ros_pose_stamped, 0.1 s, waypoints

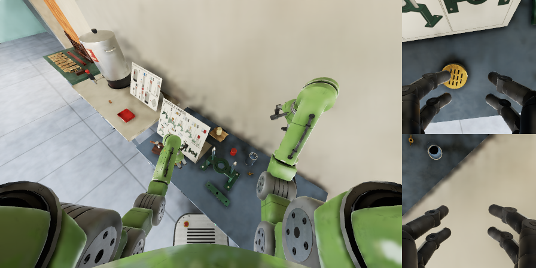R 508 -378 437, 43 -25 -87, 89 26 37, 56, tips 18 -36 147, 18 36 147, -18 36 147, -18 -36 147. L 470 147 55, 0 0 -100, -76 -65 0, 52, tips 18 34 147, 18 -34 146, -18 -34 146, -18 34 146. Base. Head 0 54. Camera 106 -1 890, 58 0 -81, 0 -100 0
right_pose: {position: {x: 0.5081, y: -0.3777, z: 0.4367}, orientation: {x: 0.607, y: 0.751, z: 0.039, w: 0.254}}
right_gripper: {position: 0.0557}
right_thumb: {thumb_x: 0.0184, thumb_y: -0.0360, thumb_z: 0.1468}
right_index: {index_x: 0.0184, index_y: 0.0357, index_z: 0.1465}
right_middle: {middle_x: -0.0184, middle_y: 0.0357, middle_z: 0.1465}
right_ring: {ring_x: -0.0184, ring_y: -0.0357, ring_z: 0.1465}
left_pose: {position: {x: 0.4698, y: 0.1473, z: 0.0553}, orientation: {x: 0.908, y: -0.420, z: -0.001, w: 0.001}}
left_gripper: {position: 0.0519}
left_thumb: {thumb_x: 0.0184, thumb_y: 0.0342, thumb_z: 0.1467}
left_index: {index_x: 0.0184, index_y: -0.0337, index_z: 0.1464}
left_middle: {middle_x: -0.0184, middle_y: -0.0337, middle_z: 0.1464}
left_ring: {ring_x: -0.0184, ring_y: 0.0337, ring_z: 0.1464}
base: {forward: 0.0000, left: 0.0000, turn_left: 0.000}
head: {pan: -0.001, tilt: 0.950}

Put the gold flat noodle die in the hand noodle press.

right_pose: {position: {x: 0.5073, y: -0.3778, z: 0.4369}, orientation: {x: 0.607, y: 0.751, z: 0.039, w: 0.255}}
right_gripper: {position: 0.0562}
right_thumb: {thumb_x: 0.0184, thumb_y: -0.0367, thumb_z: 0.1467}
right_index: {index_x: 0.0184, index_y: 0.0361, index_z: 0.1466}
right_middle: {middle_x: -0.0184, middle_y: 0.0361, middle_z: 0.1466}
right_ring: {ring_x: -0.0184, ring_y: -0.0361, ring_z: 0.1466}
left_pose: {position: {x: 0.4858, y: 0.1600, z: 0.0567}, orientation: {x: 0.930, y: -0.368, z: -0.002, w: 0.001}}
left_gripper: {position: 0.0525}
left_thumb: {thumb_x: 0.0184, thumb_y: 0.0339, thumb_z: 0.1461}
left_index: {index_x: 0.0184, index_y: -0.0343, index_z: 0.1469}
left_middle: {middle_x: -0.0184, middle_y: -0.0343, middle_z: 0.1469}
left_ring: {ring_x: -0.0184, ring_y: 0.0343, ring_z: 0.1469}
base: {forward: 0.0008, left: -0.0001, turn_left: 0.000}
